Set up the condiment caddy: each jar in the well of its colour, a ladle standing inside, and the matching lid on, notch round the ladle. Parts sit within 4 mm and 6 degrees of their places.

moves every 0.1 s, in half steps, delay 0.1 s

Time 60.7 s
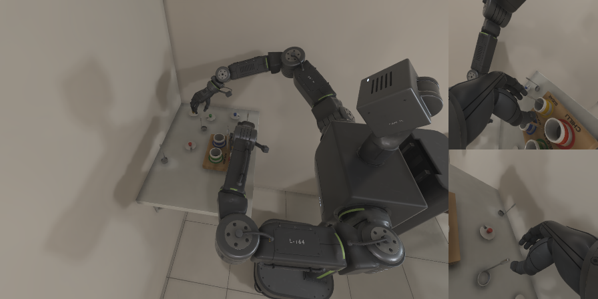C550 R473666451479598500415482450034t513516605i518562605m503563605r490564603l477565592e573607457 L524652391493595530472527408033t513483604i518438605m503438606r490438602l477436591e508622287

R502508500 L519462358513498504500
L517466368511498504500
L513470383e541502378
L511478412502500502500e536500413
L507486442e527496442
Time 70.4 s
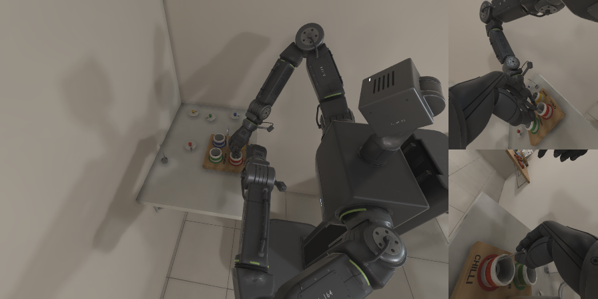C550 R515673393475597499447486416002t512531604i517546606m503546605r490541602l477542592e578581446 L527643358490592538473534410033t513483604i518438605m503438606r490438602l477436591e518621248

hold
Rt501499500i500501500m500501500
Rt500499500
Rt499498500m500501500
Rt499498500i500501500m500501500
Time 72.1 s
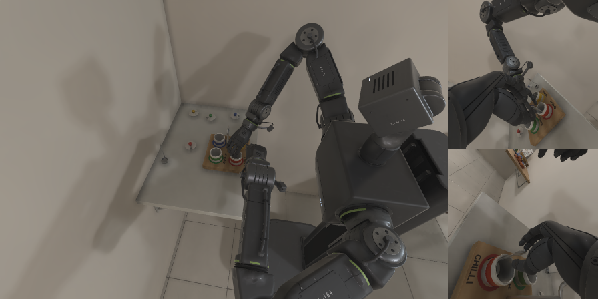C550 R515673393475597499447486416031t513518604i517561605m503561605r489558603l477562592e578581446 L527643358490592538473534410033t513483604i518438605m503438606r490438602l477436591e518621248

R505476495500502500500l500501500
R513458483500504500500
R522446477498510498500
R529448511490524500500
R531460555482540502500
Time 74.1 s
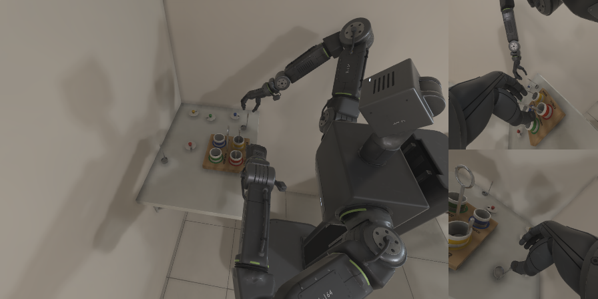C550 R533665455480598492404482523034t513516604i517563605m503563605r490563602l477565592e618577445 L527643358490592538473534410033t513483604i518438605m503438606r490438602l477436591e518621248

hold
hold
hold
hold
hold
hold
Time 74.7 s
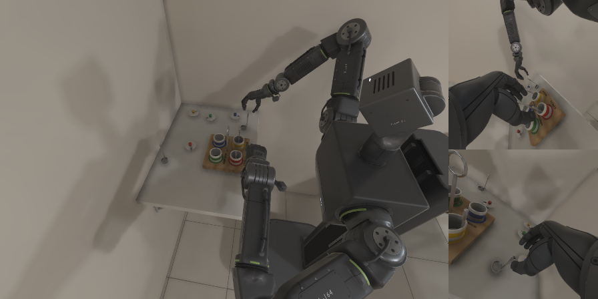C550 R533668457480598493405482525034t513516604i517563605m503563605r490563602l477565592e617578446 L527643358490592538473534410033t513483604i518438605m503438606r490438602l477436591e518621248

R500498498
hold
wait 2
R502510498500496500500t500502500i500497500m500498500r500497500l500498500
R500524500500492500500t500505500i500495500m500496500r500495500l500495500
R500536500500490500500i500495500
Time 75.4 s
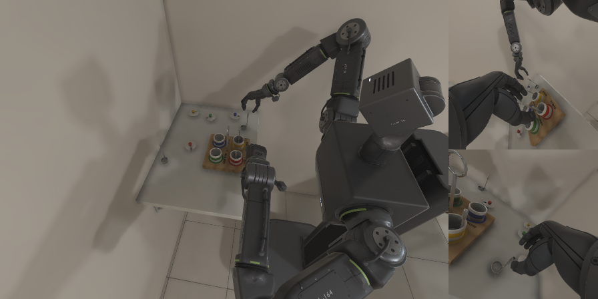C550 R533669457480598493405482524033t513517604i517562605m503562605r490562602l477564592e617578446 L527643358490592538473534410033t513483604i518438605m503438606r490438602l477436591e518621248

R500540500500490500500t500504500i500495500m500496500r500495500l500495500
R502532500t500503500i500495500m500496500r500495500l500495500
R504520497500496500500t500503500i500495500m500496500r500495500l500495500
R504508497t500503500i500495500m500496500r500495500l500495500
Rt500503500i500495500m500496500r500495500l500494500
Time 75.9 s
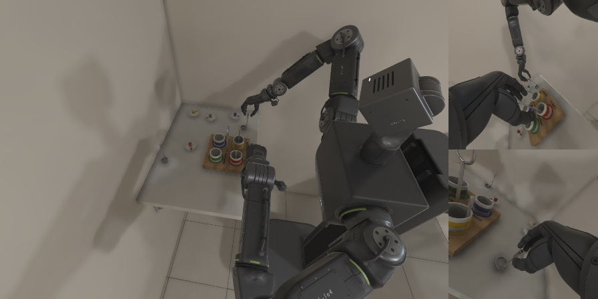C550 R533676458481598491403483518020t513523604i517554605m503556605r490554602l477556592e617586452 L527643359490592538473534410033t513483604i518438605m503438606r490438602l477436591e518621248

Rt500504500i500494500m500496500r500495500l500494500
Rt500504500i500494500m500496500r500495500l500494500
Rt500504500i500494500m500496500r500495500l500494500
Rt500504500i500494499m500496500r500495500l500495500
Rt500504500m500496500r500496500
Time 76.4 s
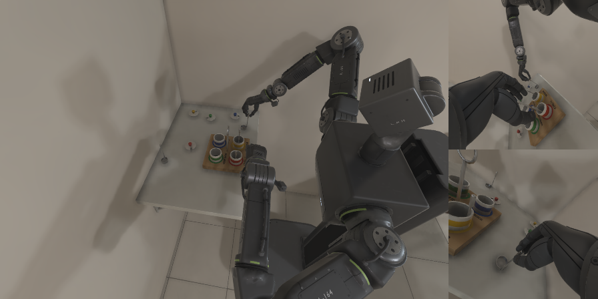C550 R533676458481598491403483518007t513528604i517546606m503550605r490546602l476547592e617586452 L527643358490592538473534410033t513483604i518438605m503438606r490438602l477436591e518621248

R502498498t500499500i500499500m500496500
Rm500495500
Rt500503499i500499500m501500500r500497500l501497500
Rt500505499i500498499
Rt500506499m500501499r500497500
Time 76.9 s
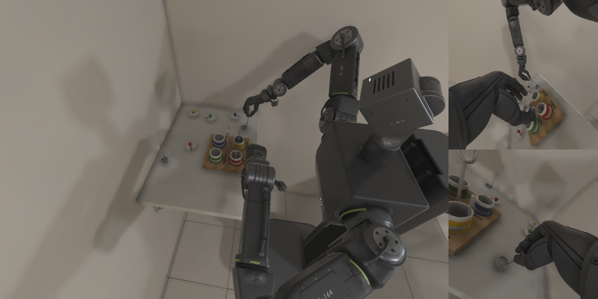C550 R533676458481598491403483518003t513528604i518543606m503545605r490542602l476543592e617586452 L527643358490592538473534410033t513483604i518438605m503438606r490438602l477436591e518621248

Rt500503500m500498499
hold
hold
Rt500503499
hold
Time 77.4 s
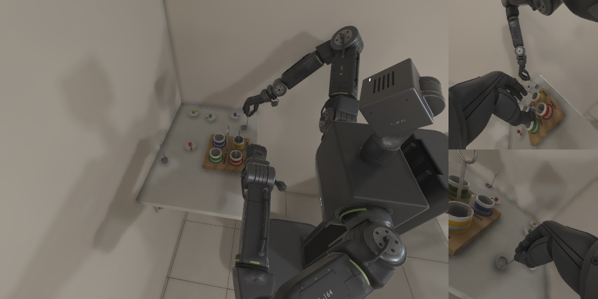C550 R533676458481598491403483518000t513531605i518542605m504547605r490539602l477541592e617586452 L527643358490592538473534410033t513483604i518438605m503438606r490438602l477436591e518621248

hold
R502482498
R502460498500498500500
R502424498500490500500e567516491
R503392495500478500500e590538492
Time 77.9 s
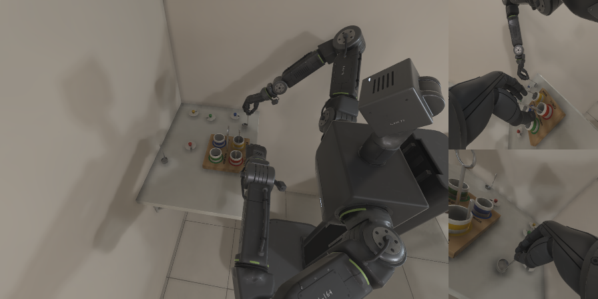C550 R533673458481598491403483517000t514532604i518542605m504547605r490539602l477541592e619586451 L527643358490592538473534410033t513483604i518438605m503438606r490438602l477436591e518621248

R501372485500464500500e586560501
R500366469500452500500e559562509
R496378440500444500500e527554515
R492396410498442500500e500536518
R485422385498442500500e474530525
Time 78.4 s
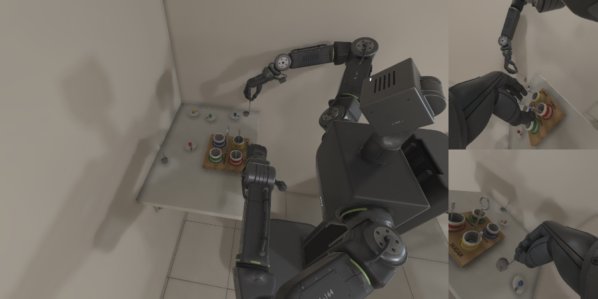C550 R532646451485598486402483487000t514532604i518542605m504547605r490539602l477541592e634596451 L527643358490592538473534410033t513483604i518438605m503438606r490438602l477436591e518621248

R478442378498444500500e452532534
R469466406500454500500e438536539
R462484444500466500500e430540538
R456494472498474500500e428548537
R456498482498478500500e424570538
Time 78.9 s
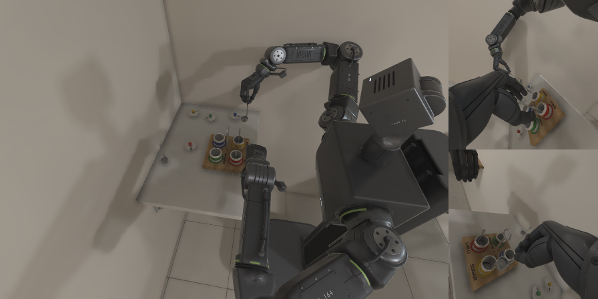C550 R526636432491598482413484454000t514532604i518542605m504547605r490539602l477541592e624602458 L527643358490592538473534410033t513483604i518438605m503438606r490438602l477436591e518621248

R454498483498480502500e421574532
R455500491498480502500e429544520
R450506504498478500500e435482503
R444508513500476500500
R436510515500474502500
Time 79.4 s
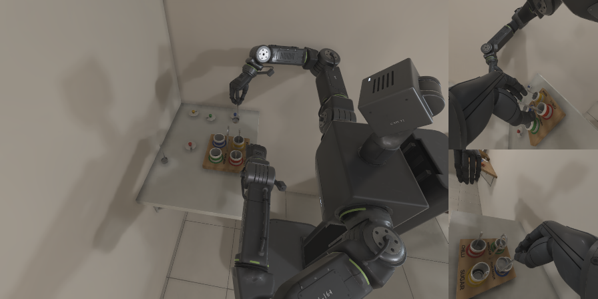C550 R515637431494598480422483440000t514532604i518542605m504547605r490539602l477541592e609611463 L527643358490592538473534410033t513483604i518438605m503438606r490438602l477436591e518621248

R429520514500470502500
R413540513500462502500
R411562505500456502500e363502476
R437582482498460502500e393528485
R475588466498472500500e438540496
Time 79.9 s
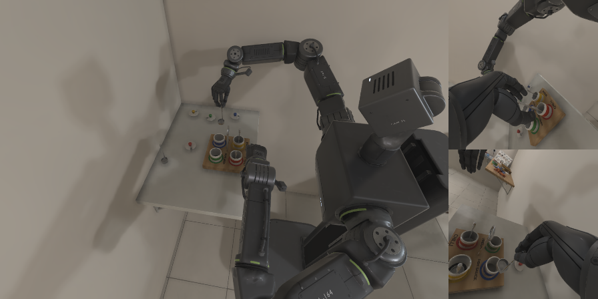C550 R498645434500598479441483421000t514532604i518542605m504547605r490539602l477541592e586600459 L527643358489592538473534410033t513483604i518438605m503438606r490438602l477436591e518621248

R502570467500486502500
R512544477500494502500
R508520488
hold
hold
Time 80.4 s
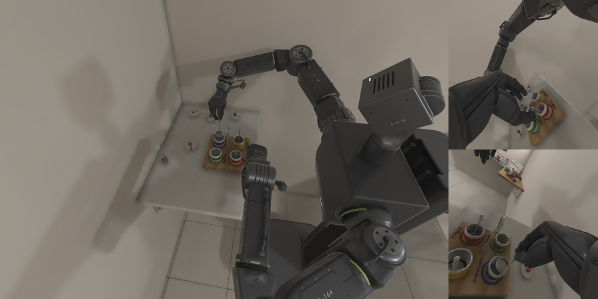C550 R497657429501598478449482416000t514532604i518542605m504547605r490539602l477541592e579606459 L527643358489592538473534410033t513483604i518438605m503438606r490438602l477436591e518621248

hold
hold
hold
hold
R504498497
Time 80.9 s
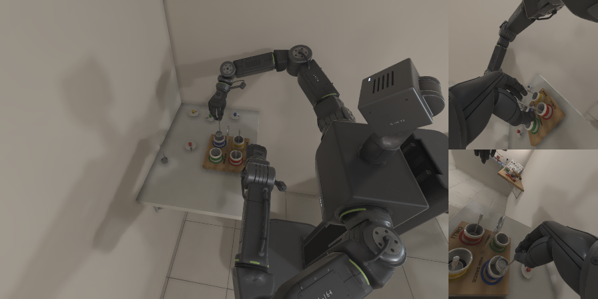C550 R497657429501598478449482416000t514532604i518542605m504547605r490539602l477541592e579606459 L527643358490592538473534410033t513483604i518438605m503438606r490438602l477436591e518621248

hold
hold
R504500497500496500500
R503502495500492500500
R503504493500488500500
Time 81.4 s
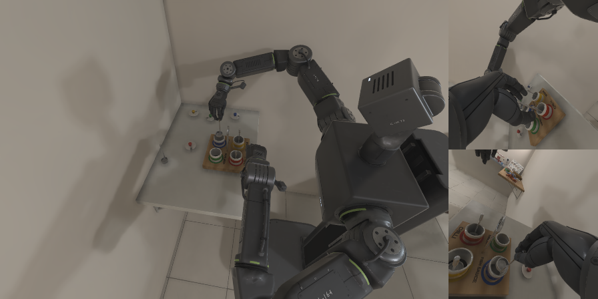C550 R497657429501598478450482415000t514532604i518542605m504547605r490539602l477541592e579606459 L527643358490592538473534410033t513483604i518438605m503438606r490438602l477436591e518621248

R503508493500488500500
R503522495
R504536499
R507550503498500502500
R505552505496500503500
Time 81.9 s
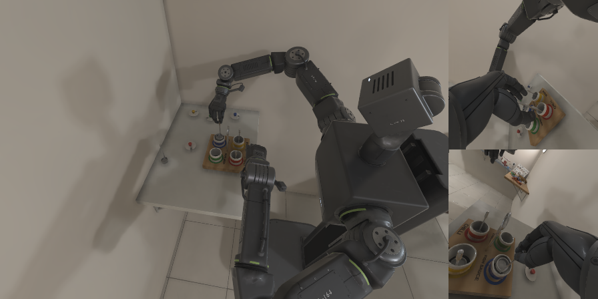C550 R497662428503598478455482412000t514532604i518542605m504547605r490539602l477541592e576608458 L527643358490592538473534410033t513483604i518438605m503438606r490438602l477436591e518621248

R505548505496500503500
R505538503
R504528501
R502518500
R502510498t498502499
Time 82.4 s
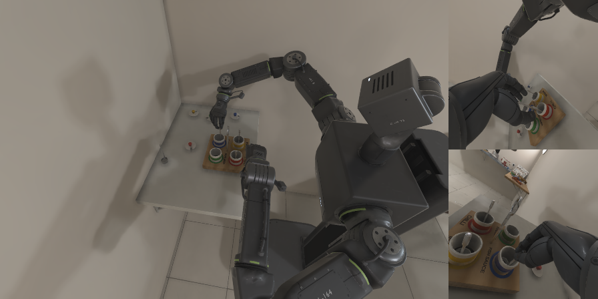C550 R498672430501597476456479413000t514532604i518542605m504547605r490539602l477541592e576612459 L527643358490592538473534410033t513483604i518438605m503438606r490438602l477436591e518621248

R502504498
R502502498
hold
hold
Rt500499500i500501500m500501500
hold
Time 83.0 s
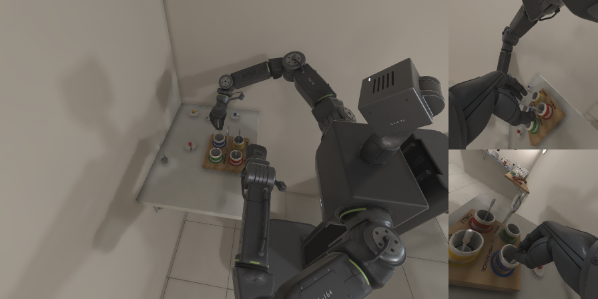C550 R498673430501597477456480413000t513531604i518541605m504547605r490539602l477541592e575613459 L527643358490592538473534410033t513483604i518438605m503438606r490438602l477436591e518621248

hold
Rt501499500i500501500m500501500
Rt500499500l500499500
Rm500501500
Rt499498500i500501500m500501500
Rt499498500
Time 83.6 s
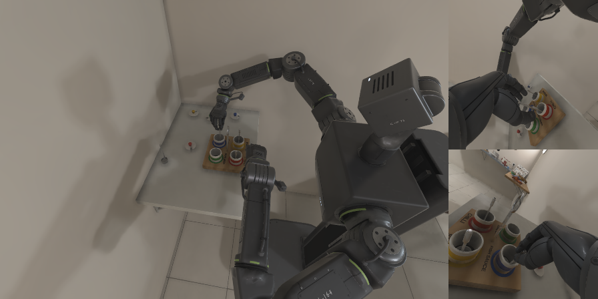C550 R498673430501597477456480413004t513529604i518543605m503549606r490539602l477540592e575613459 L527643358490592538473534410033t513483604i518438605m503438606r490438602l477436591e518621248

Rt499497500m500501500
Ri500501500m500501500
hold
Rt500501500m500501500
Rt500501500i500501500
Rt500500501i500508501m500502500r499509500l499506500
Rt500493501i500514501m500508500r499517500l498519500
R502496498t500490500i500515500m500511500r499518501l500522500
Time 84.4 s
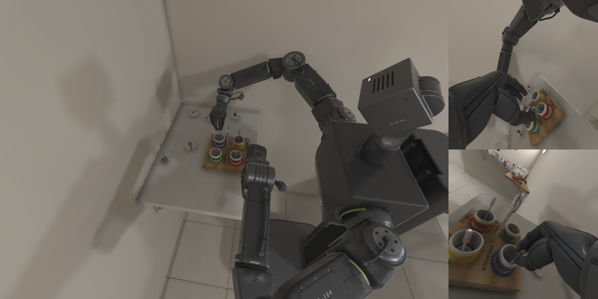C550 R498673430501597477456480413009t512527604i518546605m503551606r490541602l477541592e575613459 L527643358490592538473534410033t513483604i518438605m503438606r490438602l477436591e518621248

R502494498i500511500r501511500
R504492497r501508500l501508499
R504482497i500502500r500506499
R502464500
R499430504l500501500
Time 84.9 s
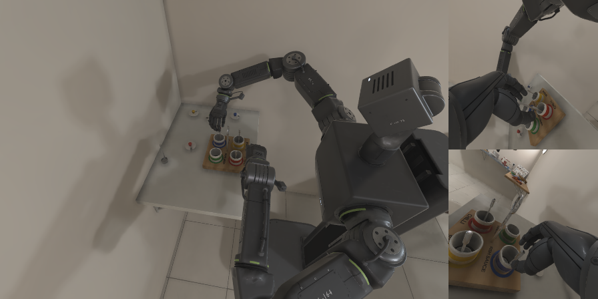C550 R498672430501597477456480413032t512517604i518562605m503562606r490561602l477563592e576612459 L527643358490592538473534410033t513483604i518438605m503438606r490438602l477436591e518621248

R498398509500502502500
R496374513503506505500
R497364517504512509500
R498358519506514511500
R500358522506518511500
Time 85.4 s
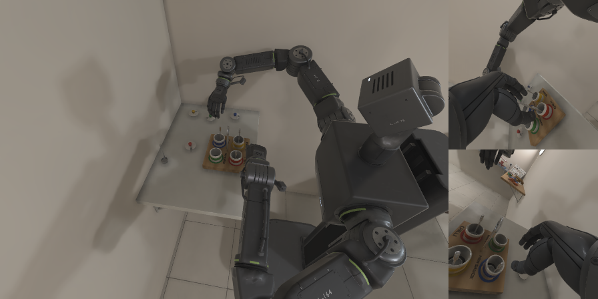C550 R497650432498598478453479414033t512517604i518562605m503562606r489563602l477564592e580606459 L527643358490592538473534410033t513483604i518438605m503438606r490438602l477436591e518621248

R505360525507518513500
R512362528509518513500e526454489
R524366536509518513500
R539372543509518513500
R558384554509518515500
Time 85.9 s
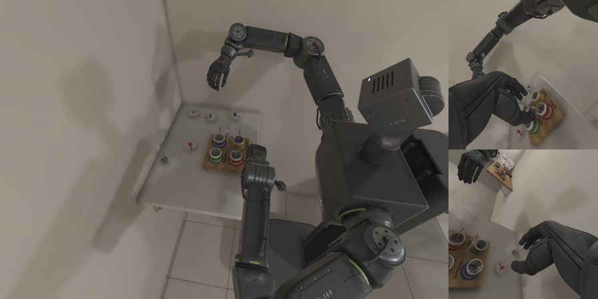C550 R498620439486598485444479420033t512517604i518562605m503562606r489563602l477564592e586597458 L527643358490592538473534410033t513483604i518438605m503438606r490438602l477436591e518621248

R576400556511518512500
R598428540511520512500
R614462510510520510500
R612506469510518510500e592594531
R596540440512516510500e563620528
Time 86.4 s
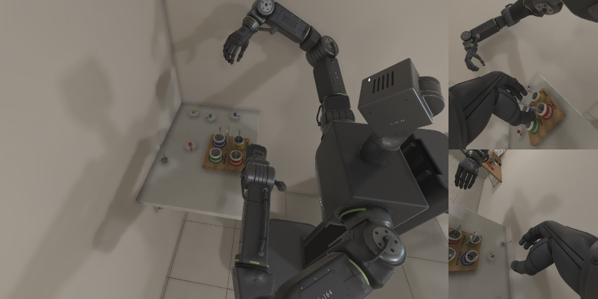C550 R515600449474597495434479428033t512517604i518562605m503562606r489563602l477564592e602599460 L527643358490592538473534410033t513483604i518438605m503438606r490438602l477436591e518621248

R564548440510512508500e533606520
R532538457e511572512
R515524471502502502500e507528505
R510518478502502502500e524498497
R515518483e532494496
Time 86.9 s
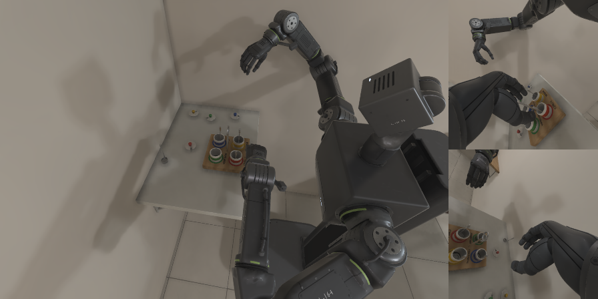C550 R527607440469595503429479432033t512517604i518562605m503562606r489563602l477564592e611619464 L527643358490592538473534410033t513483604i518438605m503438606r490438602l477436591e518621248

R517518484502504502500e536494495
R516520487 L504498497
R511520485502502502500
R511520485502502502500
R511518485502504502500
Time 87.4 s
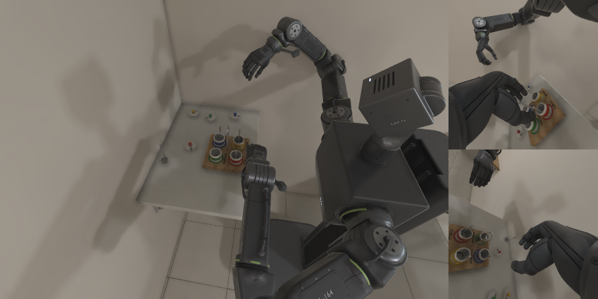C550 R530612437468595505428479434033t512517604i518562605m503562606r489563602l477564592e619616463 L527643358490592538473534410033t513483604i518438605m503438606r490438602l477436591e518621248

R513516485
R515536483503506504500
R520574476507510507500
R524610475510514508500
R522630479510516508500
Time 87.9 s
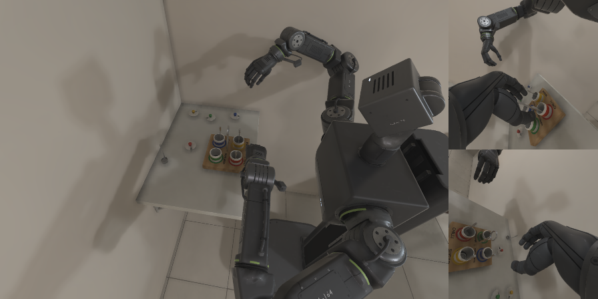C550 R532620434466594509426479436033t512517604i518562605m503562606r489563602l477564592e630612459 L527643358490592538473534410033t513483604i518438605m503438606r490438602l477436591e518621248

R516632487510514508500
R511622492507510507500
R507600495
R505572495
R504544497
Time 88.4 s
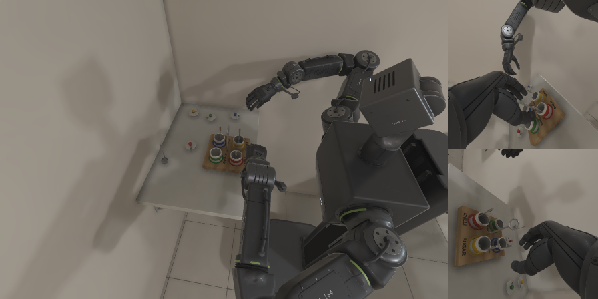C550 R535647432462591518421479442033t512517604i518562605m503562606r489563602l477564592e642608451 L527643358490592538473534410033t513483604i518438605m503438606r490438602l477436591e518621248

R504520497
hold
hold
hold
R502494498 L502496498
R502482500e498482500 L502482498e500488500
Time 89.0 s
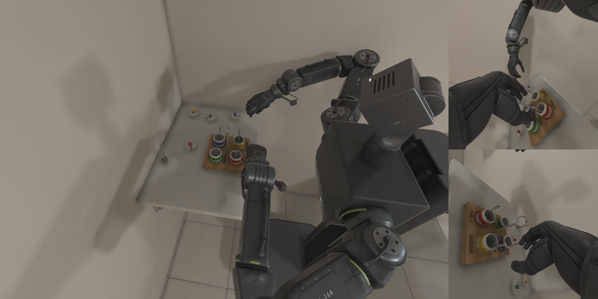C550 R535653432462591518421479442033t512517604i518562605m503562606r489563602l477564592e641607451 L527643358490592538473534410033t513483604i518438605m503438606r490438602l477436591e518621248

R502464500e498464500 L502464498e500468500
R502450498e498450500 L504450497e500454500
R502444498e498450500 L504446497e500450500
R502448498e500452500 L502448498e500452500
R502460498e498456502 L502460498e500458500
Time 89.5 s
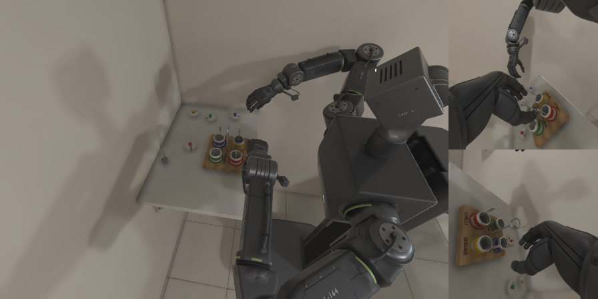C550 R535645432462591519421479442033t512517604i518562605m503562606r489563602l477564592e641600451 L527636358490592538473534410033t513483604i518438605m503438606r490438602l477436591e518614248

hold
hold
hold
hold
hold
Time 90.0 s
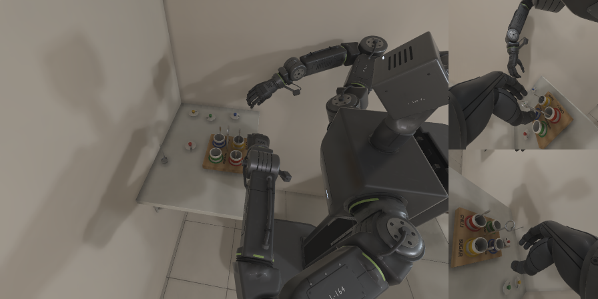C550 R535641432462591518421479442033t512517604i518562605m503562606r489563602l477564592e641594452 L527631358490592538473534410033t513483604i518438605m503438606r490438602l477436591e518609248

R500482498500502500500t500499500m500501500
R491462494
R472436481498508498500
R451420467496512499500
R427426443493522497500
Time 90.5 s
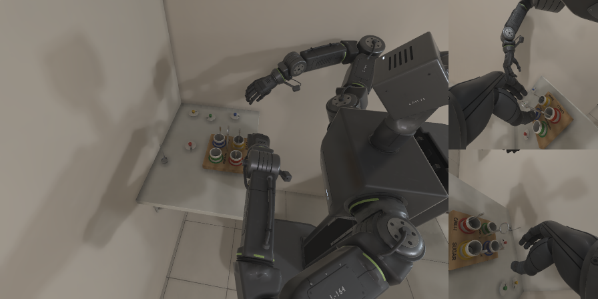C550 R532633430464591519419479445034t512516604i518562605m503563606r489563602l477564592e639594453 L527631358489592538473534410033t513483604i518438605m503438606r490438602l477436591e518609248

R411440424488530500500
R404458419483538505500e270658564
R403466422480542512500e254666525
R400472420478542515500e275600486
R397476412483538516500e314508468
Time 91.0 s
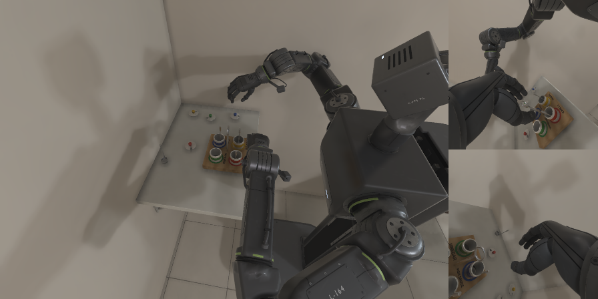C550 R512623416467593517409473469034t512516604i518562605m503563606r489563602l477564592e601616465 L527631358490592538473534410033t513483604i518438605m503438606r490438602l477436591e518608248

R391480416487538515500e351442460 Le500502500
R384488427486538513500e374420452
R373496448486538511500e389422445
R367506465487538507500e398434437
R362514485486538503500e409434431
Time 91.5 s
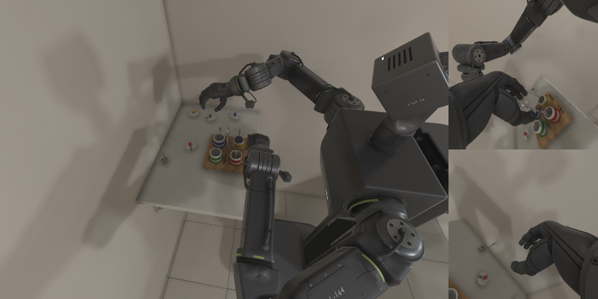C550 R486620400464592515407464500034t512516604i518562605m503563606r489563602l477564592e566609456 L527631358489592538473534410033t513483604i518438605m503438606r490438602l477436591e518609248

R361520499485538499500e420432426
R362524513485540495500e429430420
R364526525484540493500e430448414
R368534532482540491500e425482409
R372548534480540492500e419518402
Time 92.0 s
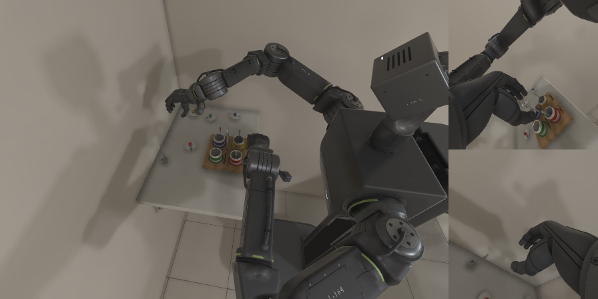C550 R455626401473595513410470532034t512516604i518562605m503563606r489563602l477564592e548595439 L527631358489592538473534410033t513483604i518438605m503438606r490438602l477436591e518609248

R387572529478542494500e425540401
R407596523479542496500
R434614515482538500500
R459628510486534503500
R479628508493524505500
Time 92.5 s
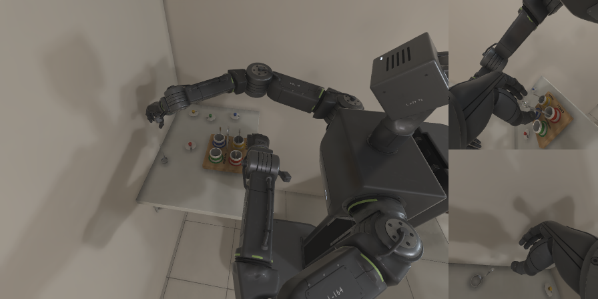C550 R433645404481598504423482562034t512516604i518562605m503563606r489563602l477564592e532603419 L527631358490592538473534410033t513483604i518438605m503438606r490438602l477436591e518609248

R491620508497516505500
R497594507
R501566504
R504536501
hold
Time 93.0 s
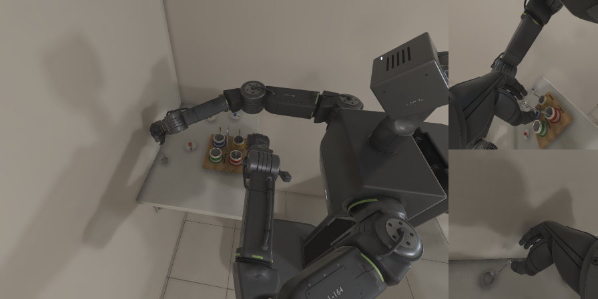C550 R431667405480598504430483569034t512516604i518562605m503563606r489563602l477564592e529617412 L527631358490592538473534410033t513483604i518438605m503438606r490438602l477436591e518609248

R504502501
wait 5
R504498501
hold
hold
hold
R504512499t500504500i500496500m500495500r500496500l500495500
R504526499t500505500i500495500m500494500r500495500l500494500
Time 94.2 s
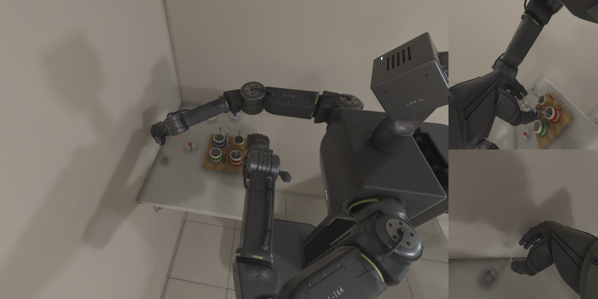C550 R431668405479598504430482569034t512516604i518562605m503563606r489563602l477564592e529618412 L527631358490592538473534410033t513483604i518438605m503438606r490438602l477436591e518609248

R504538497t500505500i500495500m500494500l500495500
R504540497t500504500i500495500m500494500r500495500l500495500
R504532499t500504500i500495500m500494500r500496500l500495500
R504520499t500504500i500495500m500494500r500495500l500495500
Rt500504500i500495500m500494500r500495500l500495500
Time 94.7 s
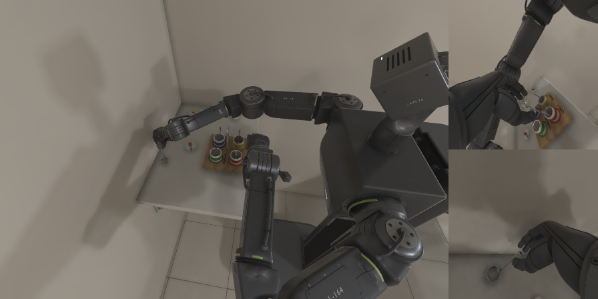C550 R431675405479598504430482569019t512522604i518554605m503554606r489556602l477556592e529622410 L527631358490592538473534410033t513483604i518438605m503438606r490438602l477436591e518609248

Rt500504500i500495500m500494500r500495500l500495500
Rt500505500i500495500m500494499r500495500l500495500
Rt500505500i500494500m500494499r500495500l500495500
Rt500505500i500494500r500495500l500495500
Rt500505500i500495500r500495500l500496500
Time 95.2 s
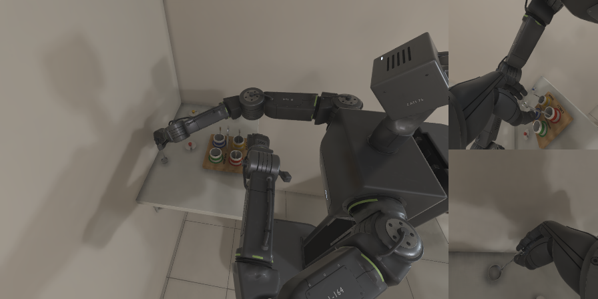C550 R431677405479598504430482569004t512529605i518547606m503544605r489548602l476548592e529623410 L527631358490592538473534410033t513483604i518438605m503438606r490438602l477436591e518609248

Rt500504499i500498499m500500499r500493500l500494500
Ri500498498
Rt501503498l501497500
Ri500501499
hold
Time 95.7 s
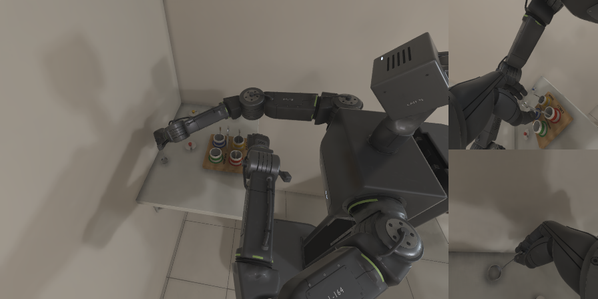C550 R431676405479598504430482569002t512529605i518543606m503544604r489540602l476541592e529623410 L527631358490592538473534410033t513483604i518438605m503438606r490438602l477436591e518609248

R504496501
R504482499498498500500
R505466495498492500500
R513460475500474500500
R522464455500454500500e518472551
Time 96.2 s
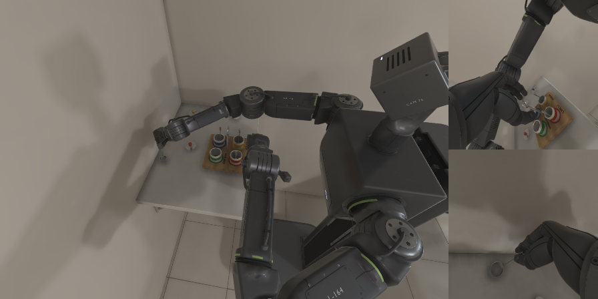C550 R431674404479598503429483568001t512529604i518543606m503544604r489540602l477541592e529622411 L527631358490592538473534410033t513483604i518438605m503438606r490438602l477436591e518609248

R527474440500438502500e519478555
R527484433500432500500e519488545
R529490431500430500500e518496539
R527494431498428500500e514498530
R527498431498428500500e510500520
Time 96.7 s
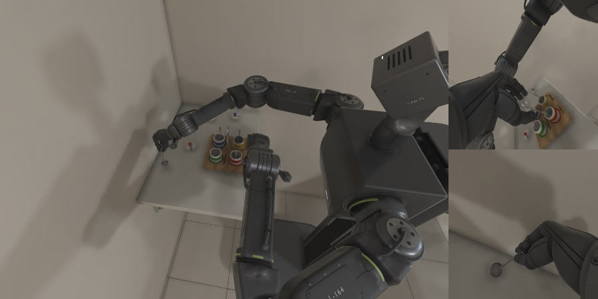C550 R436669392480598495407482532001t513529604i518543606m503544604r489540602l477541592e533617422 L527631358490592538473534410033t513483604i518438605m503438606r490438602l477436591e518608248

R527496429498428500500
R527502431500430500500
R527506431500432500500
R522508436498436502500
R520510445498444502500
